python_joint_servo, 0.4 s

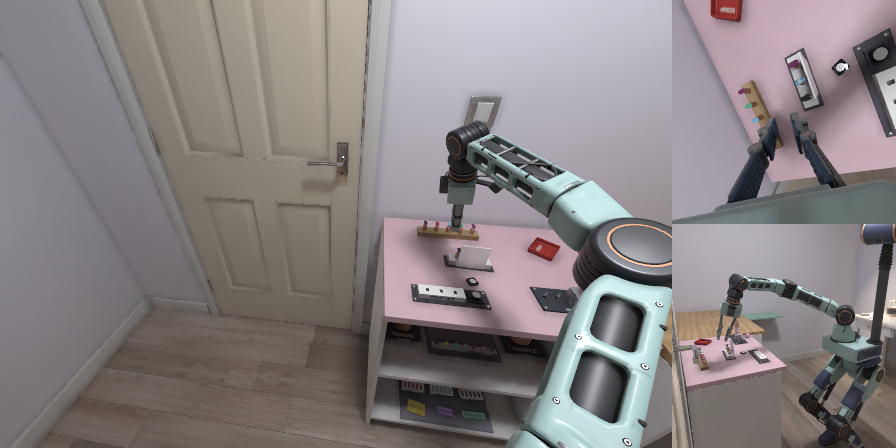R joints -134 -67 -92 68 -86 87 -52, 688 -178 131, 26 -22 -94, -92 24 -31, 25. Torso joints 229. Base. Camera 8 140 583, 82 5 -57, 6 -100 0
arm.servo_j([-2.330, -1.170, -1.614, 1.189, -1.494, 1.522, -0.910])
arm.gripper.move(0.025)
torso.move(0.229)
base.move(0.000, 0.000, 0.000)

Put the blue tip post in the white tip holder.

arm.servo_j([-2.330, -1.192, -1.611, 1.148, -1.495, 1.457, -0.690])
